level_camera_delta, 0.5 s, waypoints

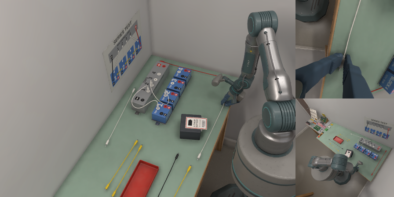R 355 1436 1208, -33 93 17, -82 -37 44, 8. Camera 1447, -5 75 66, 100 7 0

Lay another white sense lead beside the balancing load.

R498461504503501501497
